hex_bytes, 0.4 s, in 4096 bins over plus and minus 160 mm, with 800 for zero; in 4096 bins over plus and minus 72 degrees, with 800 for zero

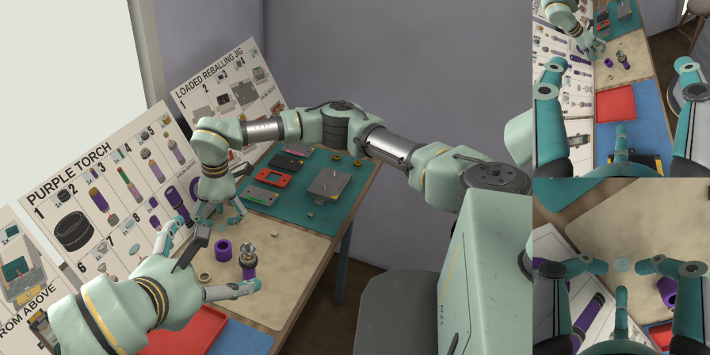R -122 768 836, 0 100 0, 10 0 -100, 39, tips 0 -27 133, 24 14 132, -24 14 132. L -103 512 442, 24 60 77, 96 -5 -26, 142, tips 0 82 147, 71 -41 147, -71 -41 147. Camera 794, -1 61 79, 100 1 0

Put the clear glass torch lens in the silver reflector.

7FD810880800800800BAE8007DF81A82680D81A7DC80D819800800800800800800000800800800800800800800800800
